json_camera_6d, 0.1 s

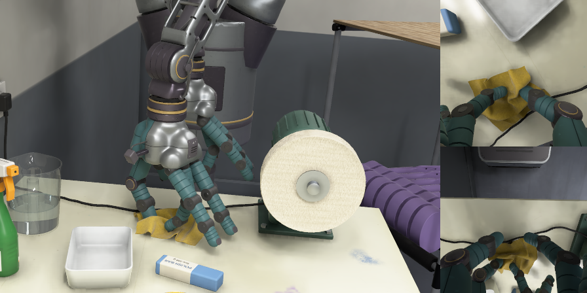R -96 60 1410, -7 96 27, 100 8 -1, 45, tips 0 -38 232, 37 164 206, 0 35 234, -37 164 207. L -132 157 1290, -8 94 32, -84 -24 48, 26, tips 0 28 231, 37 -164 207, 0 -27 234, -37 -159 211. Camera 1406, 8 -94 -33
{"right": {"position": [-0.096, 0.060, 1.410], "rotation": [0.027, -0.270, 0.962, 0.997, 0.079, -0.005], "gripper": 0.045, "thumb": [0.000, -0.038, 0.232], "index": [0.037, 0.164, 0.206], "middle": [0.000, 0.035, 0.234], "ring": [-0.037, 0.164, 0.207]}, "left": {"position": [-0.132, 0.157, 1.290], "rotation": [-0.531, 0.233, -0.815, -0.843, -0.241, 0.480], "gripper": 0.026, "thumb": [0.000, 0.028, 0.231], "index": [0.037, -0.164, 0.207], "middle": [0.000, -0.027, 0.234], "ring": [-0.037, -0.159, 0.211]}}

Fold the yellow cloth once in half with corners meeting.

{"right": {"position": [-0.096, 0.060, 1.410], "rotation": [0.027, -0.271, 0.962, 0.997, 0.079, -0.006], "gripper": 0.045, "thumb": [0.000, -0.038, 0.232], "index": [0.037, 0.165, 0.206], "middle": [0.000, 0.035, 0.235], "ring": [-0.037, 0.164, 0.206]}, "left": {"position": [-0.132, 0.159, 1.292], "rotation": [-0.530, 0.235, -0.815, -0.844, -0.240, 0.480], "gripper": 0.055, "thumb": [0.000, 0.047, 0.232], "index": [0.037, -0.165, 0.206], "middle": [0.000, -0.044, 0.235], "ring": [-0.037, -0.165, 0.206]}}
